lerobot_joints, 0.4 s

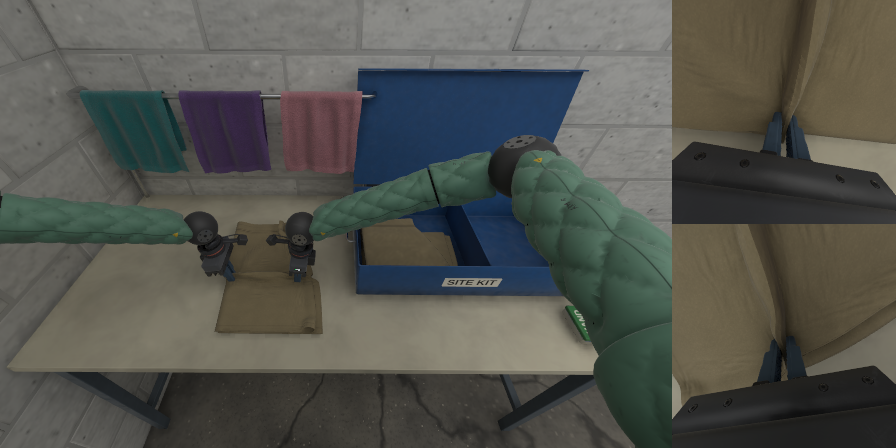R joints 84 15 -116 97 -100 55 -5, 676 121 18, 0 14 -99, 100 0 0, 9. L joints 90 56 -124 107 -96 51 -39, 677 328 18, 0 -14 -99, -100 0 0, 8. Torso joints 798. Base. Head 0 43. Camera 147 4 742, 73 0 -69, 0 -100 0
{"right_j1.pos": 84.1, "right_j2.pos": 15.1, "right_j3.pos": -115.9, "right_j4.pos": 97.0, "right_j5.pos": -99.7, "right_j6.pos": 55.4, "right_j7.pos": -4.5, "right_grip.pos": 8, "left_j1.pos": 89.8, "left_j2.pos": 56.1, "left_j3.pos": -124.2, "left_j4.pos": 107.3, "left_j5.pos": -96.2, "left_j6.pos": 50.6, "left_j7.pos": -38.7, "left_grip.pos": 7, "t1.pos": 798.2, "forward.pos": 0.0, "left.pos": 0.0, "turn_left.pos": 0.0, "pan.pos": 0.1, "tilt.pos": 42.9}

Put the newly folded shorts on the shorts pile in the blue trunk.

{"right_j1.pos": 84.8, "right_j2.pos": 15.5, "right_j3.pos": -115.6, "right_j4.pos": 97.9, "right_j5.pos": -99.2, "right_j6.pos": 56.0, "right_j7.pos": -4.4, "right_grip.pos": 7, "left_j1.pos": 90.5, "left_j2.pos": 56.6, "left_j3.pos": -123.9, "left_j4.pos": 108.2, "left_j5.pos": -96.0, "left_j6.pos": 51.6, "left_j7.pos": -38.4, "left_grip.pos": 4, "t1.pos": 798.0, "forward.pos": 0.1, "left.pos": 0.0, "turn_left.pos": 0.0, "pan.pos": 0.1, "tilt.pos": 42.9}
